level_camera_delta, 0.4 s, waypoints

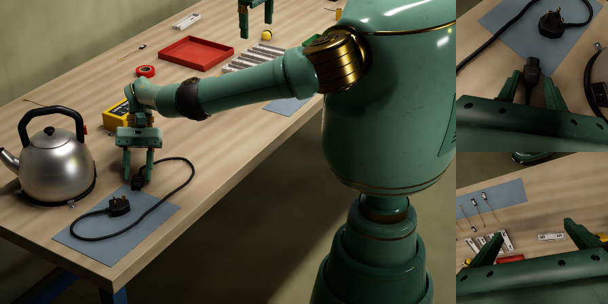R 60 741 1789, 0 100 0, -57 0 -82, 110. L -252 987 1438, -6 77 -64, -100 1 10, 44. Base. Camera 1006, -1 54 84, 100 2 0

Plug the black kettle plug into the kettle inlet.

R500500500 L503502500500497500500 B500500500
